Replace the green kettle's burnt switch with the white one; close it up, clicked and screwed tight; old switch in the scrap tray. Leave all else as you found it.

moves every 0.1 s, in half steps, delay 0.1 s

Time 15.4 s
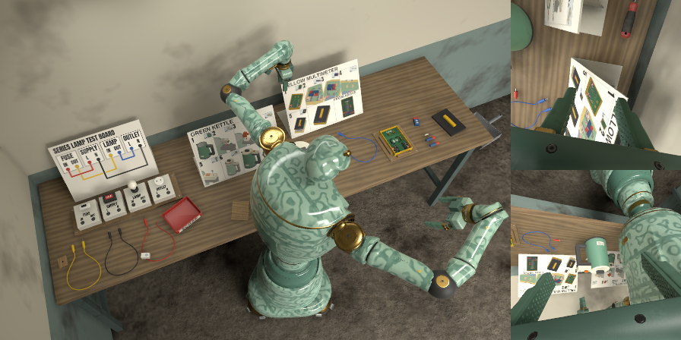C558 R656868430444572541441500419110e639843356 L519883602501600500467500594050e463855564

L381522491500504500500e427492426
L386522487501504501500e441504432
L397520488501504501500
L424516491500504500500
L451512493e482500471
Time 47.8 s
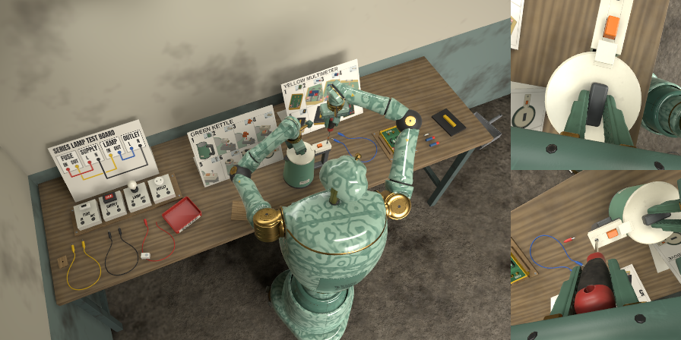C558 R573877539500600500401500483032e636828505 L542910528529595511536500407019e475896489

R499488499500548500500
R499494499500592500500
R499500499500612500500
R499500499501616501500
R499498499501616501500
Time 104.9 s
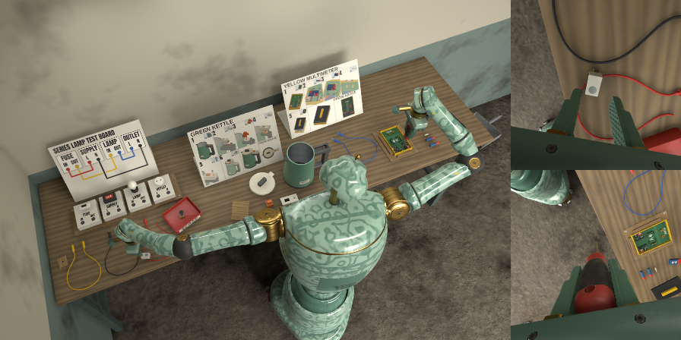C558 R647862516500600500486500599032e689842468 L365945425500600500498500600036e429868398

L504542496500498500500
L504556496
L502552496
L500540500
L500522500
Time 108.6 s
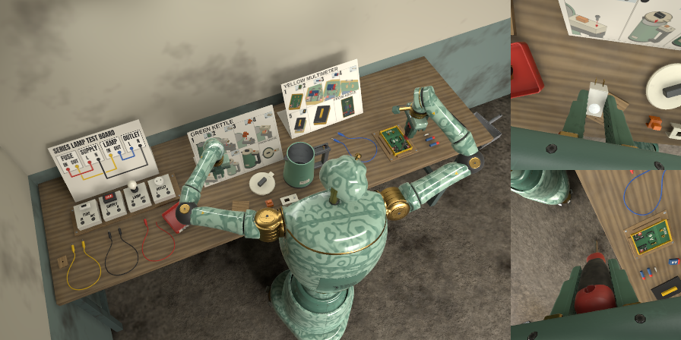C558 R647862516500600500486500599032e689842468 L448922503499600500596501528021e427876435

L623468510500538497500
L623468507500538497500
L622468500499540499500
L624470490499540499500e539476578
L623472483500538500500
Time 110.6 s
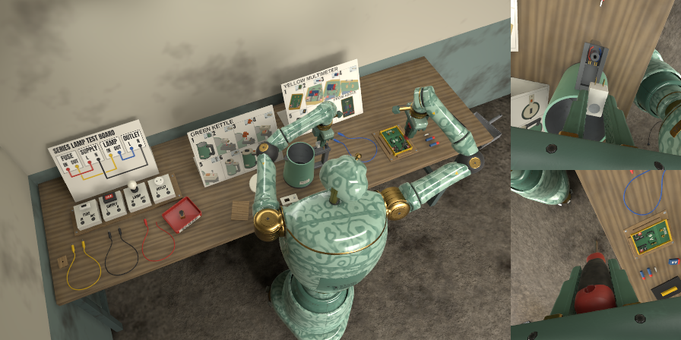C558 R647862516500600500486500599032e689842468 L563902534500600499537499407021e504869499

hold
L497500503
hold
L499502501
L500510500
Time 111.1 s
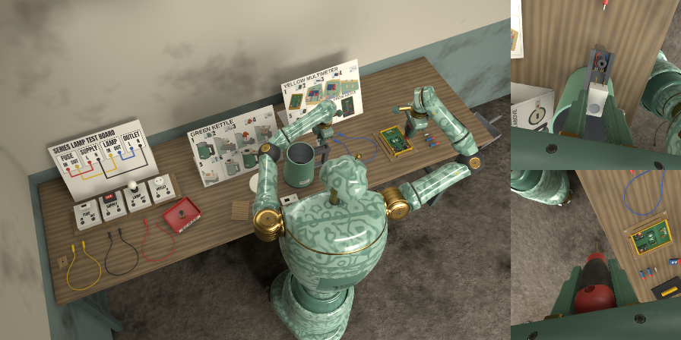C558 R647862516500600500486500599032e689842468 L563903537500600500535500406021e506870499

L500522497
L500536497
L500542500
L500538500
L499528499
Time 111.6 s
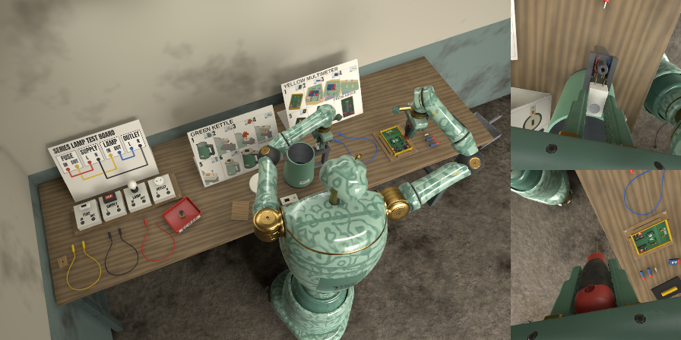C558 R647862516500600500486500599032e689842468 L563911537500600500535500406021e505876499

L499516499
L499508499
hold
L500504500499498499500
hold
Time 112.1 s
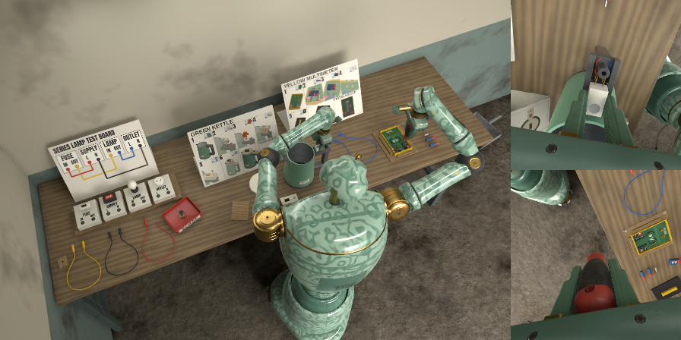C558 R647862516500600500486500599032e689842468 L563914537500600501535501406021e505879499

hold
L500502497
hold
L502502496500502500500
hold
L501502499
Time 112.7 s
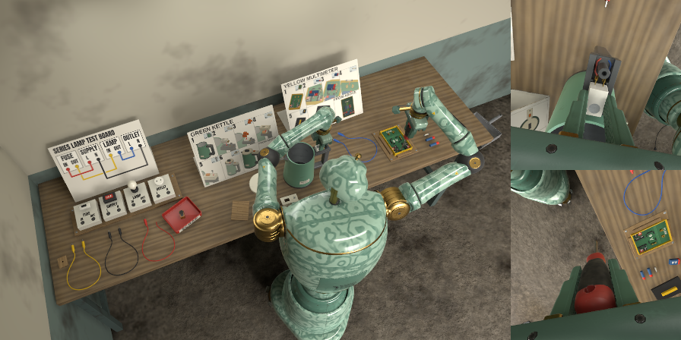C558 R647862516500600500486500599032e689842468 L563914537500600501535501406021e505879499

L501498501
L499496501
hold
L497498500
L497500497
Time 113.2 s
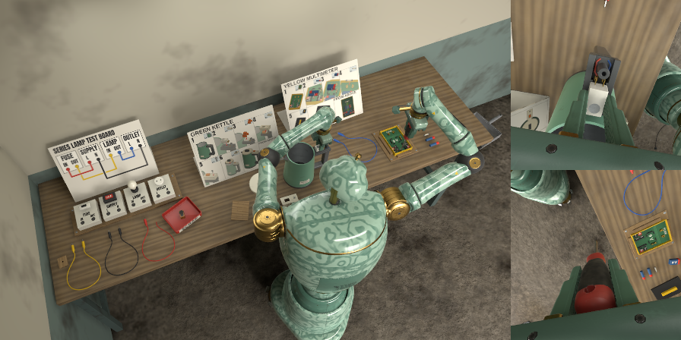C558 R647862516500600500486500599032e689842468 L563914537500600500535500406021e505879499

hold
hold
L500498500
hold
hold
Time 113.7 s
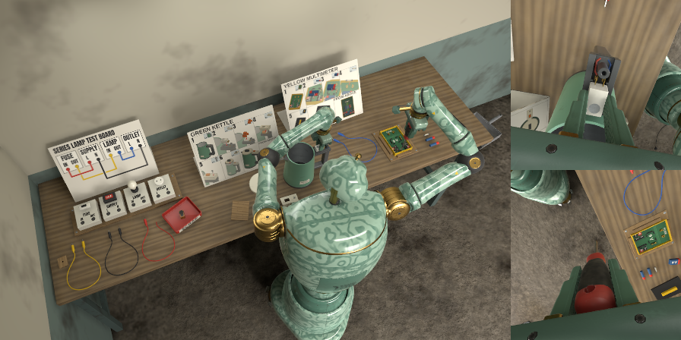C558 R647862516500600500486500599032e689842468 L563914537500600500535500406021e505879499

hold
hold
hold
L499500499
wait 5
L499506499
L499510499
L499508499
hold
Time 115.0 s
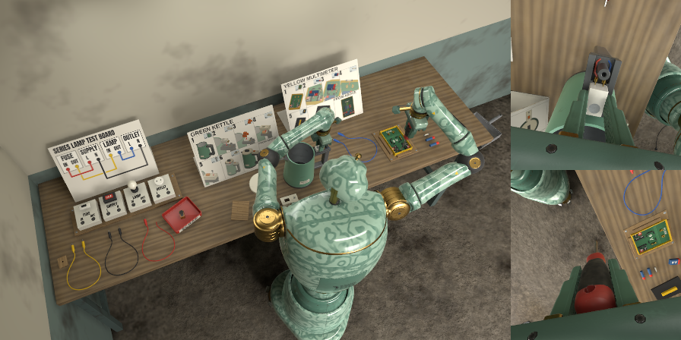C558 R647862516500600500486500599032e689842468 L563916537500600500535500406021e505880498

hold
L499508499
L499516499
L499522499
L499528499
L499528499
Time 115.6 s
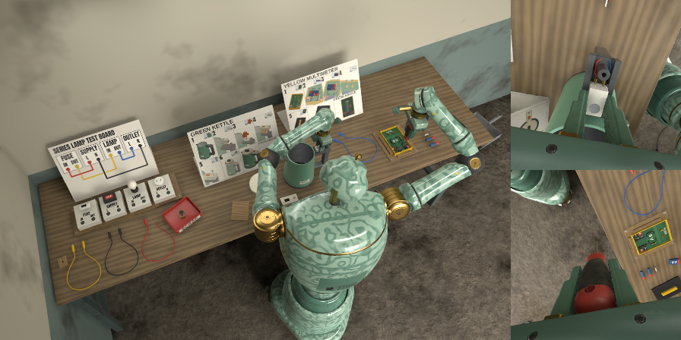C558 R647862516500600500486500599032e689842468 L563916536500600501535501406021e505881498

hold
hold
L497520500
L497512500
L499504499
L499498499
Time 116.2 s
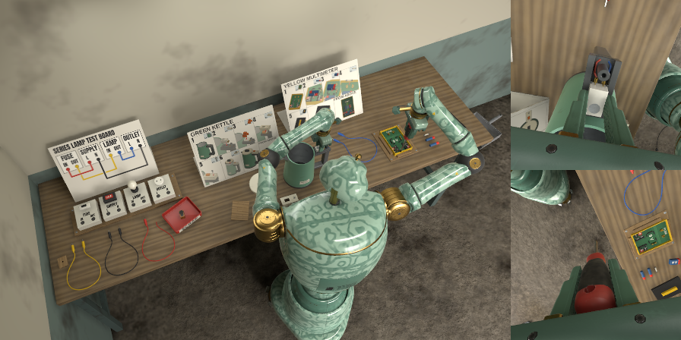C558 R647862516500600500486500599032e689842468 L563916536500600501535501406021e505881498

L499496499
hold
hold
L499496499500500500515
hold
L499498499
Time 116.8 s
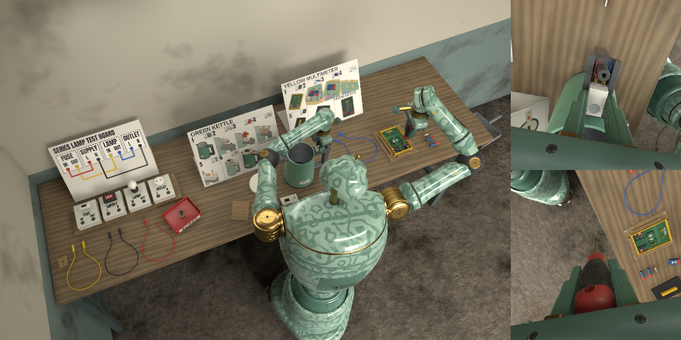C558 R647862516500600500486500599032e689842468 L563916537500600501535501406022e504881498

hold
hold
hold
hold
hold
L500486500
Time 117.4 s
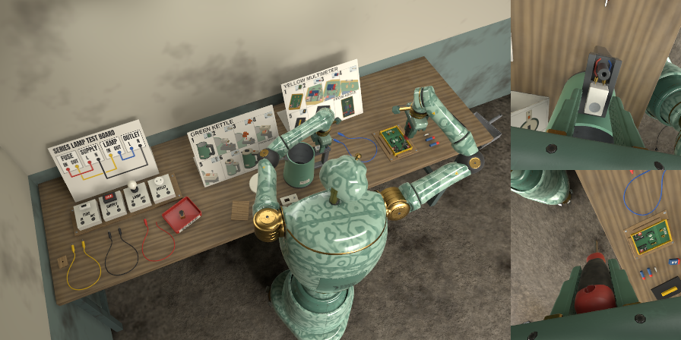C558 R647862516500600500486500599032e689842468 L563916537500600501535501406036e504880498

L497472497
L488454490
L473442479
L447450459
L426470440497502500500
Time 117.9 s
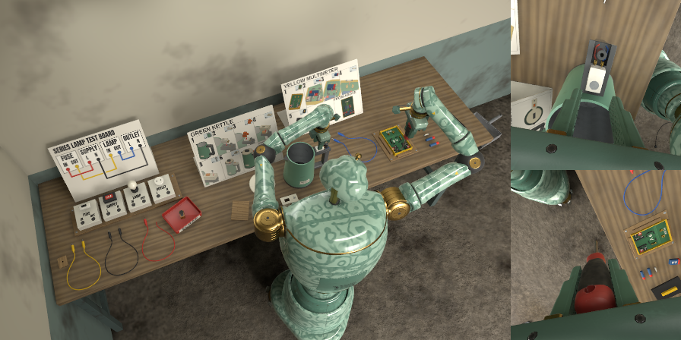C558 R647862516500600500486500599032e689842468 L560907534500600501535501406036e501873499

L411486429
L406496423497500500494
L405504422
L405510422499502501500
L407522425e405522449
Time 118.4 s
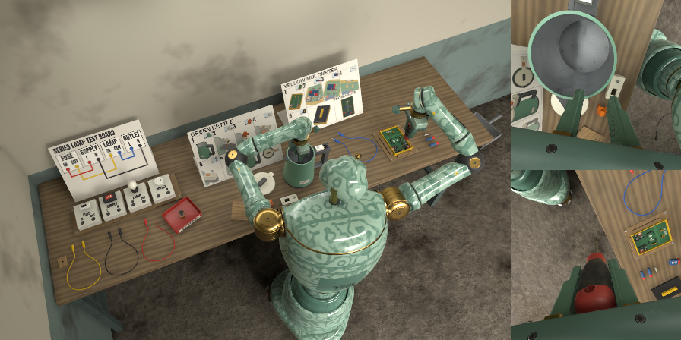C558 R647862516500600500486500599032e689842468 L535903514501600501534501406030e472870492

L413538428496502501500
L422560435
L432578443
L439590450499502501500
L446596455
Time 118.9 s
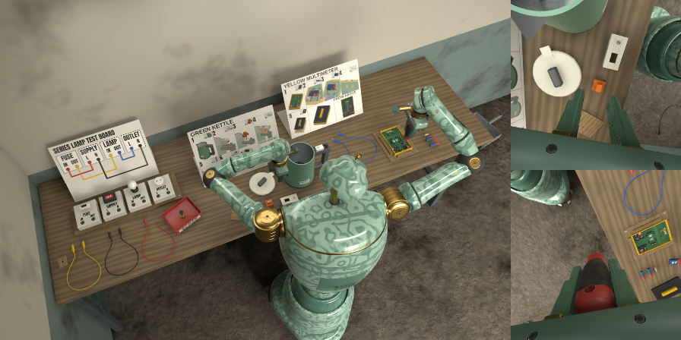C558 R647862516500600500486500599032e689842468 L514918497500600500532500405030e449881476

L457596461500502500500
L467592470e479580432
L482570484
L495546494
L499522499500500500500
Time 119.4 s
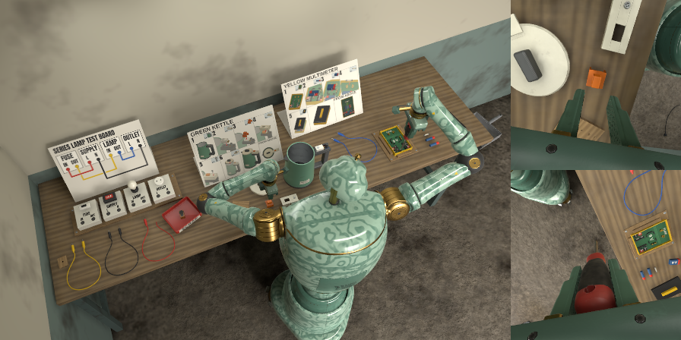C558 R647862516500600500486500599032e689842468 L505941489500600500531500405030e441901459

hold
hold
hold
L500518500
L503536500
L503550500
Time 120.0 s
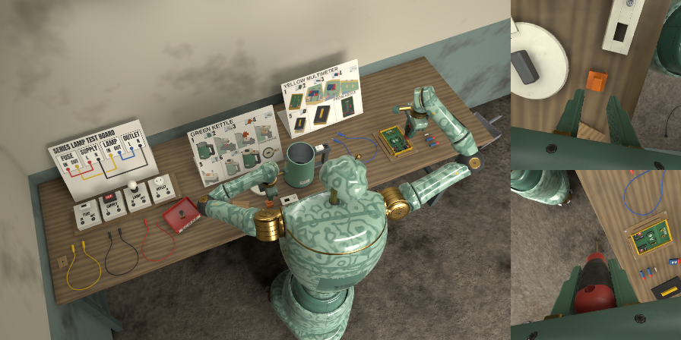C558 R647862516500600500486500599032e689842468 L504945489500600500531500405030e442905456

L501558499500498500500
L500548500
L500532500
L500516500
hold
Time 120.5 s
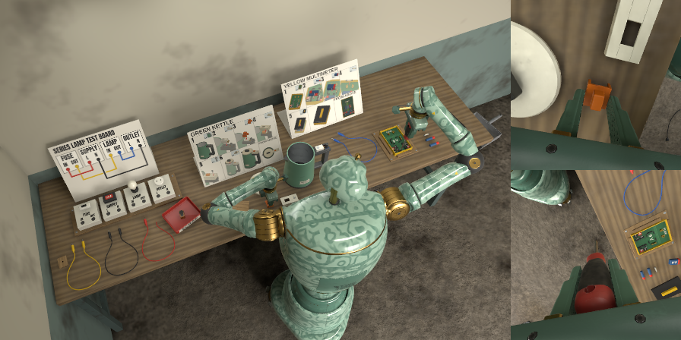C558 R647862516500600500486500599032e689842468 L505957489500600500532500405030e444913452

hold
L500498497500500500470
hold
hold
L500500500
